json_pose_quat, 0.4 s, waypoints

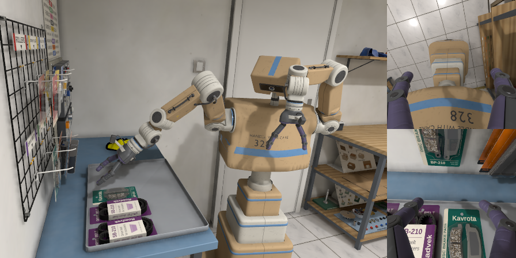R 277 -746 116, 17 -75 -64, -98 -21 0, 94, tips 0 -56 146, 0 55 147. L 281 -42 238, 0 0 -100, 0 -100 0, 126, tips 0 75 146, 0 -74 147. Base. Camera 1189 -555 566, -95 15 -28, 13 99 7
{"right": {"position": [0.277, -0.746, 0.116], "rotation": [0.266, 0.703, -0.569, 0.333], "gripper": 0.094, "thumb": [0.000, -0.056, 0.146], "index": [0.000, 0.055, 0.147]}, "left": {"position": [0.281, -0.042, 0.238], "rotation": [0.001, -1.000, 0.000, 0.001], "gripper": 0.126, "thumb": [0.000, 0.075, 0.146], "index": [0.000, -0.074, 0.147]}, "base": [0.000, 0.000, 0.000]}

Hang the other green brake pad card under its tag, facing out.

{"right": {"position": [0.257, -0.726, 0.088], "rotation": [0.133, 0.762, -0.611, 0.165]}, "left": {"rotation": [0.001, -1.000, 0.000, 0.000]}}
